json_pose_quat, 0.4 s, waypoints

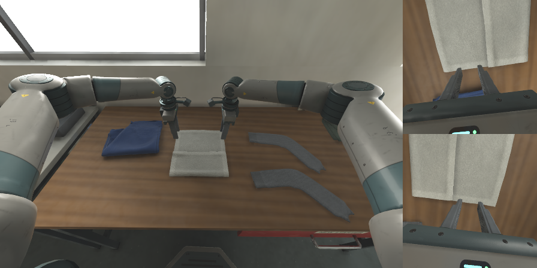R 676 -90 888, 1 5 -100, 100 2 1, 42. L 670 151 888, 1 -5 -100, -100 -2 -1, 42. Base. Head 2 46. Camera 137 3 1442, 69 2 -72, 4 -100 0
{"right": {"position": [0.676, -0.090, 0.888], "rotation": [0.015, -0.699, -0.714, -0.022], "gripper": 0.042}, "left": {"position": [0.670, 0.151, 0.888], "rotation": [0.014, 0.714, -0.700, 0.023], "gripper": 0.042}, "base": [0.000, 0.000, 0.000], "head": [0.035, 0.803]}

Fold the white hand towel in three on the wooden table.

{"right": {"position": [0.764, -0.088, 0.861], "rotation": [0.037, -0.699, -0.714, -0.001]}, "left": {"position": [0.759, 0.153, 0.861], "rotation": [0.035, 0.714, -0.699, 0.000]}, "head": [0.038, 0.804]}
